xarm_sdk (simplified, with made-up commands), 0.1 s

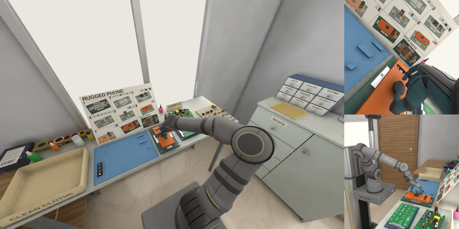R 464 -49 892, 0 0 -100, 100 -4 0, 23, tips 13 14 90, 14 64 91, 5 37 62. Base. Camera 15 119 1441, 69 -35 -63, -46 -89 0
arm.set_servo_cartesian([464.2, -49.0, 891.8, 179.9, 0.0, 87.5])
arm.set_gripper_position(246)
arm.move_thumb(13.0, 14.4, 90.3)
arm.move_index(13.7, 63.8, 91.3)
arm.move_middle(5.5, 36.8, 62.4)
base.move(0.0, 0.0, 0.0)

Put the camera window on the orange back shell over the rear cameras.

arm.set_servo_cartesian([459.7, -6.4, 899.6, 179.9, 0.0, 78.0])
arm.set_gripper_position(251)
arm.move_thumb(12.9, 14.4, 90.3)
arm.move_index(13.4, 64.5, 91.4)
arm.move_middle(5.5, 36.9, 61.9)
base.move(0.0, 0.1, 0.0)
